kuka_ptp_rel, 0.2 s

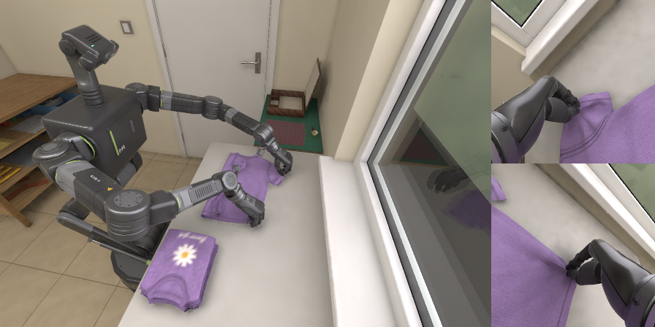R joints 96 28 -108 85 -127 58 -102, 618 -118 16, 0 0 -100, 100 -6 0, 0, tips 15 40 125, 21 50 126, 7 52 126, -13 47 121, -27 49 110. L joints 81 22 -79 54 59 -51 28, 716 155 16, 2 0 -100, -98 18 -2, 0, tips 14 -40 124, 22 -49 125, 4 -49 126, -12 -47 121, -28 -49 109. Torso joints 220. Base. Camera 666 -626 749, -12 74 -66, 99 16 1

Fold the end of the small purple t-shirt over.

R: PTP_REL {A1 0.36, A2 0.19, A3 0.11, A4 0.43, A5 0.21, A6 0.30, A7 -0.04}
R: GRIP(0.4)
L: PTP_REL {A1 0.73, A2 1.06, A3 0.34, A4 2.06, A5 -0.05, A6 -1.42, A7 0.60}
L: GRIP(0.6)
